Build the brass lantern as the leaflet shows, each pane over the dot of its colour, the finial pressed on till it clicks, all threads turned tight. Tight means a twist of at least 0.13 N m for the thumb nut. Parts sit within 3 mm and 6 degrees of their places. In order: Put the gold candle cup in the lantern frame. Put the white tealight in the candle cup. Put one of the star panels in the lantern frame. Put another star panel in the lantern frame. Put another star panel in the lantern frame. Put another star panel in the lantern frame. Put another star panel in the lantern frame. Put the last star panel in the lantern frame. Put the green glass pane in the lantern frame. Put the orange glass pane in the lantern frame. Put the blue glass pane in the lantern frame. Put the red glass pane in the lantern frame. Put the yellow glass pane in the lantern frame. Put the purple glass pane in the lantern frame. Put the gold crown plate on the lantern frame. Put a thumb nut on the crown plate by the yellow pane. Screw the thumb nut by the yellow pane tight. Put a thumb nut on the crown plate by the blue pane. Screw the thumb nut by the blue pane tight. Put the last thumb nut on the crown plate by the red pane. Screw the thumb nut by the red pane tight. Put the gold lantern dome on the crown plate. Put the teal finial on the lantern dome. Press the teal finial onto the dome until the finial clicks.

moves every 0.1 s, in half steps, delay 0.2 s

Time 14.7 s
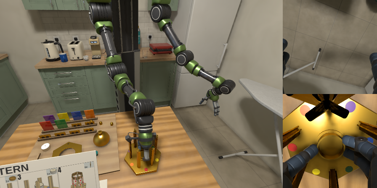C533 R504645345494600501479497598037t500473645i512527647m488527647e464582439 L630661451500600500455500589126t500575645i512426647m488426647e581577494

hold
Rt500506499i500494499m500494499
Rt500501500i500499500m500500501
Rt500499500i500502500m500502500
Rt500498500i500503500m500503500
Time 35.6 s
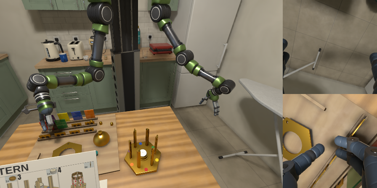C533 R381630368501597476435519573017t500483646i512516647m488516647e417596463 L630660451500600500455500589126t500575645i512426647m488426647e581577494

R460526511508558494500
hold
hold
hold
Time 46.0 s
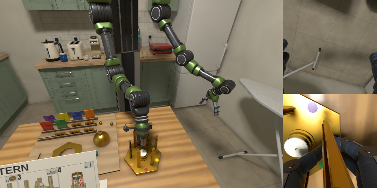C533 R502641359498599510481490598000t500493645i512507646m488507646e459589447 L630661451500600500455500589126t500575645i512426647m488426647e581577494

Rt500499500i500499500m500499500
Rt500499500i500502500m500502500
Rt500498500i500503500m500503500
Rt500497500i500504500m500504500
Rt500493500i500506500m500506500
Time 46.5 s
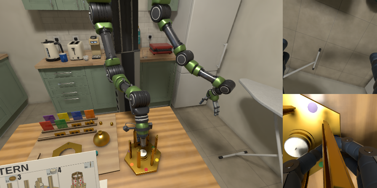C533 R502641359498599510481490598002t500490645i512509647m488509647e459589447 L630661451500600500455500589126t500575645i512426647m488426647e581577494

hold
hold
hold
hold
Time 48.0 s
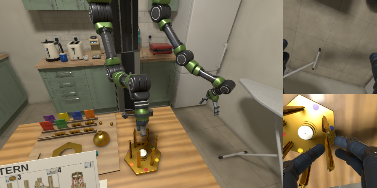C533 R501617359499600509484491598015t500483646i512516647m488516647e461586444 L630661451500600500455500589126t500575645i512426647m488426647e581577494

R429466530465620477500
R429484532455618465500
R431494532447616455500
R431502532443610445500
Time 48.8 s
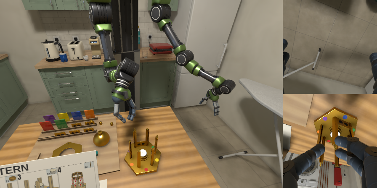C533 R483608365522589461581506558016t500483646i512516647m488516647e450598466 L630661451500600500455500589126t500575645i512426647m488426647e581577494

R427512528482604416500
R425514528492604412500
R423516528502602410500
R423518528510600408500
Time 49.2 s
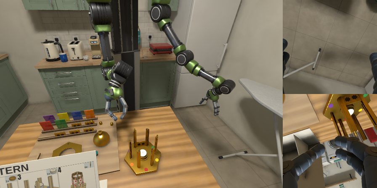C533 R471610370523568430595468500016t500483646i512516647m488516647e441602481 L630660451500600500455500589126t500575645i512426647m488426647e581577494

R423518530514598408500
R423518528518596406500
R425518528520596405500
R425520528519594403500
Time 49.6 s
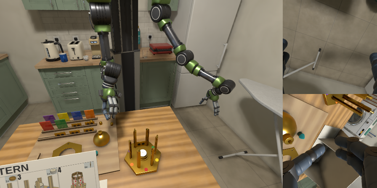C533 R461612373516561423562433459016t500483646i512516647m488516647e439602484 L630660451500600500455500589126t500575645i512426647m488426647e581577494

R425522528517594402500
R425522530513592402500
R425524530513594402500
R425524530513594402500
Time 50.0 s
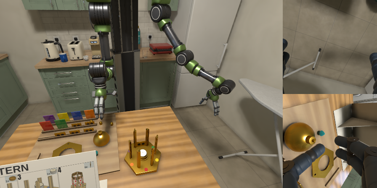C533 R447616378507564423484425436016t500483646i512516647m488516647e437602489 L630660451500600500455500589126t500575645i512426647m488426647e581577494

R427524528515594402500
R427524526519594403500
R429524524524596407500
R431526524532598413500
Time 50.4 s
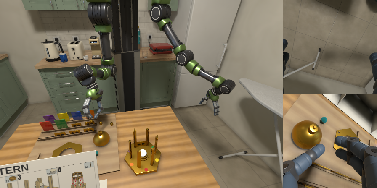C533 R435620382503567426421456457016t500483646i512516647m488516647e438602496 L630660451500600500455500589126t500575645i512426647m488426647e581577494

R433524522540600419500
R437524522550600425500
R438522520558602432500
R440524518564604440500
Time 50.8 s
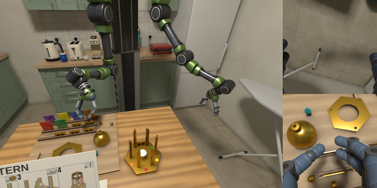C533 R424624386500579439400504504016t500483646i512516647m488516647e440602497 L630660451500600500455500589126t500575645i512426647m488426647e581577494

R442526516567606448500
R440528518561612456500
R440532520551614465500
R446536519533604475500
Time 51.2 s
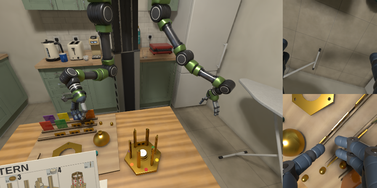C533 R414629389503595469424522561016t500483646i512516647m488516647e437602490 L630660451500600500455500589126t500575645i512426647m488426647e581577494

R456536517518588486500
R472528513506558494500
hold
hold
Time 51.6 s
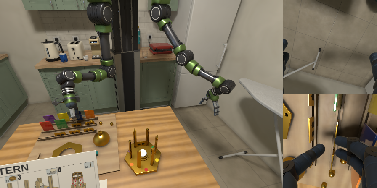C533 R406635392505599486471514595016t500483646i512516647m488516647e437602491 L630660451500600500455500589126t500575645i512426647m488426647e581577494

hold
hold
hold
hold
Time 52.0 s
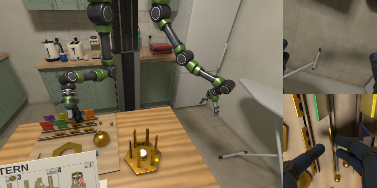C533 R405636392504599486479514597016t500483646i512516647m488516647e438602492 L630660451500600500455500589126t500575645i512426647m488426647e581577494

hold
R502500502
hold
hold
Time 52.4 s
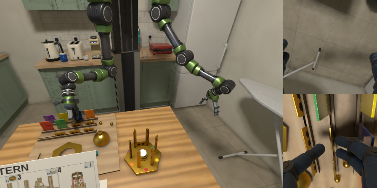C533 R405636392503599486479514597016t500483646i512516647m488516647e438602492 L630660451500600500455500589126t500575645i512426647m488426647e581577494

hold
hold
R500512498522500505500
R500524494540500509500
R500538492544500511500
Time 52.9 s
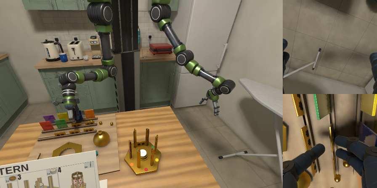C533 R406636392503599486479514597016t500483646i512516647m488516647e438602492 L630660451500600500455500589126t500575645i512426647m488426647e581577494

R500544494532500507500t500504500i500495500m500495500
R500534498t500505500m500494500
Rt500505500i500495500m500494500
Rt500505500i500494500m500494500
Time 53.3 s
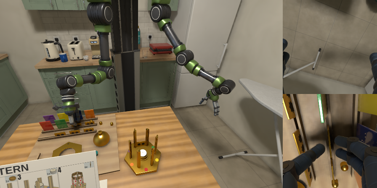C533 R406641391499600506479494598014t500484646i512515647m488515647e434602484 L630660451500600500455500589126t500575645i512426647m488426647e581577494

Rt500505500i500495500m500494500
Rt500505500i500494500m500494500
Rt500503499i500498499m500497499
Rt500508495i500494496m500493496
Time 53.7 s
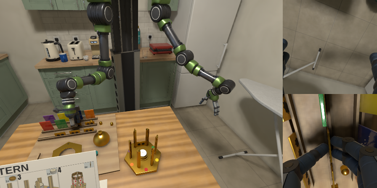C533 R406644392498600508479491597001t500490646i512509647m488508647e434602483 L630660451500600500455500589126t500575645i512426647m488426647e581577494

Rt500514492i500489494m500489494
Rt500515492m500488494
Ri500489495m500488494
hold
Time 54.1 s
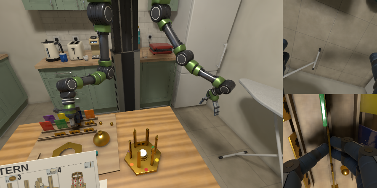C533 R406644391498600508479491597000t500492645i512507646m488507647e434602483 L630660451500600500455500589126t500575645i512426647m488426647e581577494

hold
R506468498500498500500
R520438491500492500500
R553416473500478500500
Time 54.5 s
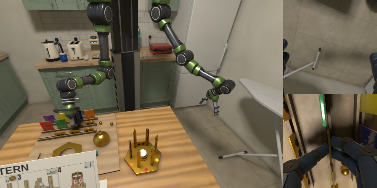C533 R406644391498600508479491597000t500492644i512507646m488507646e434602483 L630660451500600500455500589126t500575645i512426647m488426647e581577494

R589412456500464500500
R619418443500452500500
R634424434500446500500
R640430432500444498500
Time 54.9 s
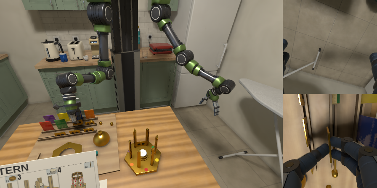C533 R414632387497600508467491594000t500492644i512507646m488507646e433601477 L630660451500600500455500589126t500575645i512426647m488426647e581577494

R642436432500446498500
R642438432500448498500
R642440432500448498500
R644442430500450498500
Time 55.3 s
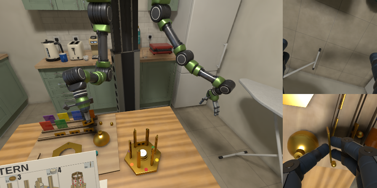C533 R436621376494600507441491580000t500492644i512507646m488507646e436598464 L630660451500600500455500589126t500575645i512426647m488426647e581577494

R644446428500452498500
R646448428500454498500
R646452428500454500500
R648458430500456498500
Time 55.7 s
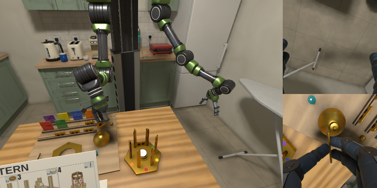C533 R459612365493600506421491561000t500492644i512507646m488507646e442592448 L630660451500600500455500589126t500575645i512426647m488426647e581577494

R642466432500458498500
R617490445498468498500
R585514460498476498500
R547522479
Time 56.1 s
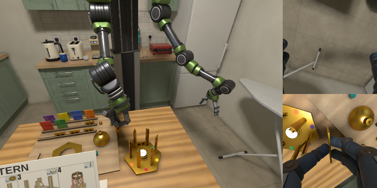C533 R483606353492600504409491540000t500492644i512507646m488507646e452582434 L630661451500600500455500589126t500575645i512426647m488426647e581577494

hold
hold
hold
hold
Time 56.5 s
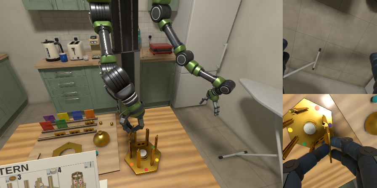C533 R491609349492600503406491533000t500492644i512507646m488507646e455579432 L630661451500600500455500589126t500575645i512426647m488426647e581577494

hold
R500502504500498500500
R500504506502496500500
R498508508
R498510506
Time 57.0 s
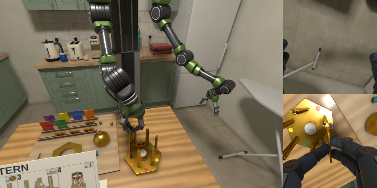C533 R491609349492600503406492532000t500492644i512507646m488507646e455580432 L630661451500600500455500589126t500575645i512426647m488426647e581577494

R498512504
R498514502
hold
hold
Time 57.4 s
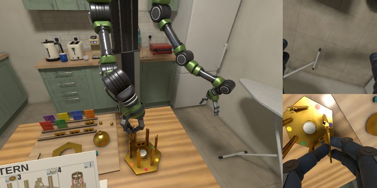C533 R491611350492600504405491531000t500492644i512507646m488507646e455580432 L630660451500600500455500589126t500575645i512426647m488426647e581577494

hold
hold
R498524502
R498550502
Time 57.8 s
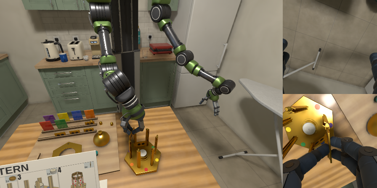C533 R491612350492600504405491531000t500492644i512507646m488507646e455580433 L630661451500600500455500589126t500575645i512426647m488426647e581577494

R498578502
R498592502
R498600502498500502500
R498602502
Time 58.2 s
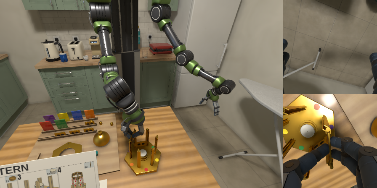C533 R491622350492600504405491531000t500492644i512507646m488507646e454582435 L630661451500600500455500589126t500575645i512426647m488426647e581577494

R498594502
R498580502
R498554502
hold
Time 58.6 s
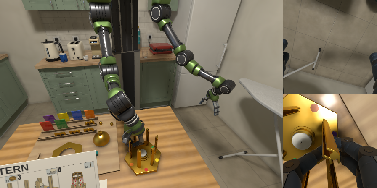C533 R491636350491600504405490531000t500492644i512507646m488507646e454583436 L630661451500600500455500589126t500575645i512426647m488426647e581577494

hold
hold
hold
Rt500510496i500492497m500490496
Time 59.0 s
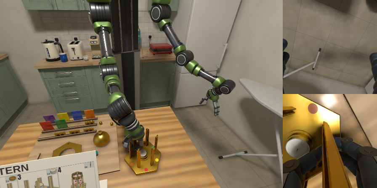C533 R491641350491600503405490531000t500492645i512507646m488507646e454583437 L630661451500600500455500589126t500575645i512426647m488426647e581577494

Rt500503499i500497499m500497499
Rt500499500i500501500m500501500
Rt500498500i500502500m500502500
Rt500497500i500503500m500503500
Rt500496500i500504500m500504500
Rt500494500i500505500m500506500
hold
Ri500503500
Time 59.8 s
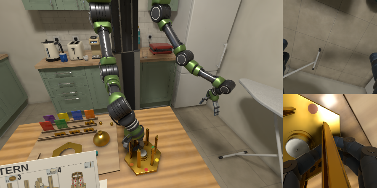C533 R491641350491600503405490531008t500487645i512512646m488512647e454583437 L630661451500600500455500589126t500575645i512426647m488426647e581577494

Rm500502500
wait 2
R500466502
R500432502
R500398502
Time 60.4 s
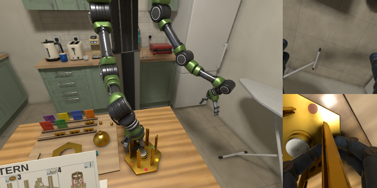C533 R491641350491600503405490531015t500484645i512515646m488515647e454583437 L630661451500600500455500589126t500575645i512426647m488426647e581577494

R496382502t500499500i500501500
R488380504500502498500
R470388509500506498500
R426420520498518496500
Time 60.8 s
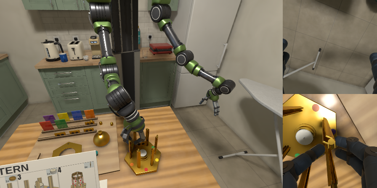C533 R491624350491600503405491531016t500483645i512515646m488515647e454582435 L630661451500600500455500589126t500575645i512426647m488426647e581577494

R381456531496530494500
R347490542494538492500
R331508546494544492500
R329518547492546492500
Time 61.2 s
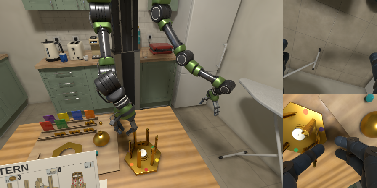C533 R480614352494600502409494541016t500483645i512516646m488515647e450585437 L630661451500600500455500589126t500575645i512426647m488426647e581577494

R331524544492548494500
R333528544492548494500
R333530544490550496500
R333534546490550496500
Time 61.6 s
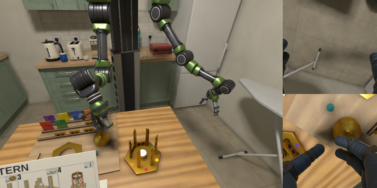C533 R450618360499600498424501565016t500483645i512516646m488515647e437594453 L630660451500600500455500589126t500575645i512426647m488426647e581577494

R333536546490550498500
R335538546490552498500
R335542544490552500500
R337546544488552500500
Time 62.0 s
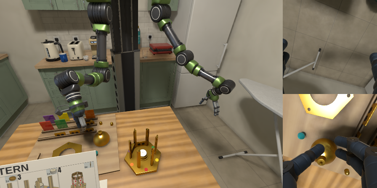C533 R427623366500600493442506581016t500483645i512516646m488515647e432598462 L630660451500600500455500589126t500575645i512426647m488426647e581577494

R343550542488550500500
R367554538490542500500
R395552531492534502500
R436538520
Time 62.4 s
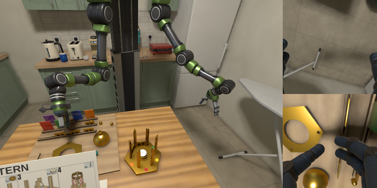C533 R398631373498599487469512594016t500483645i512516646m488515647e429600473 L630660451500600500455500589126t500575645i512426647m488426647e581577494

R466522511
R490508504500504502500
hold
hold
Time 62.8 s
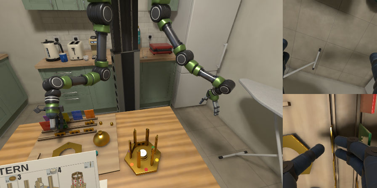C533 R390636375496599485478514596016t500483645i512516646m488515647e428600475 L630660451500600500455500589126t500575645i512426647m488426647e581577494

hold
R498516500
R498532500
R500544500
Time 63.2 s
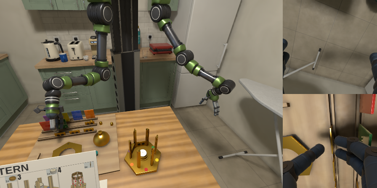C533 R390636375496599485478514597016t500483645i512516646m488515647e428600475 L630660451500600500455500589126t500575645i512426647m488426647e581577494

R500542502
R500530502
hold
hold
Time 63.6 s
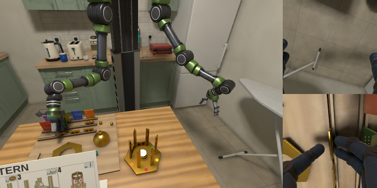C533 R390643374496599485478513597016t500483645i512516646m488515647e429601475 L630660451500600500455500589126t500575645i512426647m488426647e581577494

Rt500503500i500496500m500495500
Rt500504500
Ri500496500m500495500
Rt500504500i500495500m500494499
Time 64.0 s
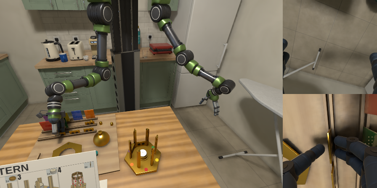C533 R390644374496599485478514597011t500485645i512513646m488512647e429601476 L630660451500600500455500589126t500575645i512426647m488426647e581577494

Rt500504500m500495499
Rt500504500i500495500m500495500
Rt500504500i500495500m500496500
Rt500499500i500495500m500501500
